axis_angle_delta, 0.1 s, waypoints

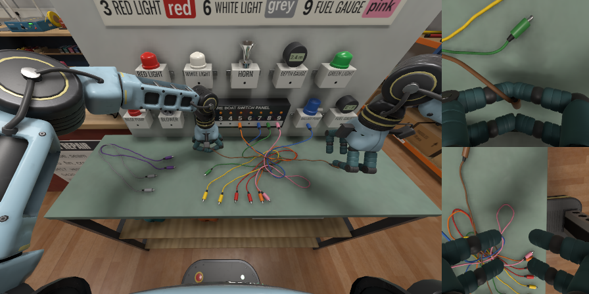R 374 -320 174, -1 0 -100, -100 8 1, 26, tips 19 -21 109, 19 21 109, -19 21 109, -19 -21 109. L 519 49 55, 1 0 -100, -8 100 0, 0, tips 19 3 110, 19 -7 110, -19 -6 105, -19 5 105. Base. Head 0 48. Camera 132 -2 503, 67 0 -75, 0 -100 0

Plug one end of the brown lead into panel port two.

right position: 0.0 0.0 0.1; rotation: 0.69 -0.21 -0.69 0.5; gripper: 2.5; thumb: 0.0 0.0 0.0; index: 0.0 0.0 0.0; middle: 0.0 0.0 0.1; ring: 0.0 0.0 0.0
left position: -0.6 0.6 -4.6; rotation: -0.09 0.46 0.88 1.1; thumb: 0.0 -1.1 -0.9; index: 0.0 1.7 -1.4; middle: 0.0 0.8 -0.6; ring: 0.0 -0.7 -0.5
base: 0.0 0.0 0.0
head: -1.0 -0.6
